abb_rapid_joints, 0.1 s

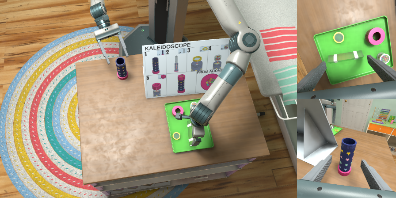R joints 9 14 -47 113 -145 45 -19, 459 149 104, 36 83 -42, 92 -40 0, 90. L joints 26 68 -35 73 -105 81 -50, 484 674 64, -6 -4 -100, -71 -70 7, 128. Torso joints 814. Base. Camera 929 808 1395, -29 -28 -92, -67 74 -1
T_ROB_R: MoveAbsJ [8.7,14.3,-47.3,113.4,-144.5,44.9,-19.2], vmax, fine, tool0;
T_ROB_R: g_MoveTo 90.0;
T_ROB_L: MoveAbsJ [26.2,67.9,-35.0,72.9,-105.3,81.3,-49.9], vmax, fine, tool0;
T_ROB_L: g_MoveTo 128.0;
Set_torso [814.3];
Set_base [0.0,0.0,0.0];

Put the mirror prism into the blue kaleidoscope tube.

T_ROB_R: MoveAbsJ [10.5,10.4,-49.2,107.1,-146.1,42.9,-20.0], vmax, fine, tool0;
T_ROB_L: MoveAbsJ [25.8,66.5,-35.6,71.1,-106.2,79.6,-50.7], vmax, fine, tool0;
